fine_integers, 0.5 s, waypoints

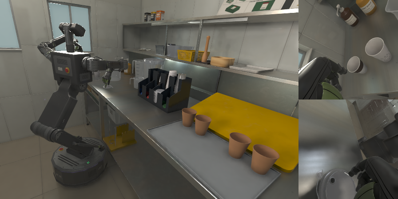R 385 -51 21, -7 15 -99, -94 -35 1, 50, tips 15 3 125, 15 92 126, 6 44 68, -10 40 61, -22 40 55. L 487 452 297, 3 17 -99, -100 9 -1, 69, tips 15 12 123, 15 -101 125, 6 -43 74, -9 -41 66, -21 -39 59. Base. Camera -902 -1153 512, 85 39 -36, 44 -90 6
38464,-5051,2072,-25116,17359,2126,5010,1492,263,12451,1458,9184,12581,631,4361,6789,-981,4014,6061,-2160,4014,5465,48711,45154,29665,-20263,22184,1618,6890,1517,1183,12306,1508,-10078,12523,601,-4336,7392,-943,-4056,6574,-2125,-3894,5924,0,0,0

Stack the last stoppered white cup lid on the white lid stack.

38431,-5070,3350,-25085,17508,2098,3600,1473,893,12522,1489,8534,12645,630,4461,6653,-981,4111,5891,-2153,4064,5315,48732,45156,29652,-20256,22178,1629,6976,1510,1196,12353,1498,-10501,12353,603,-4365,7373,-948,-3981,6515,-2066,-3907,5870,1,1,10
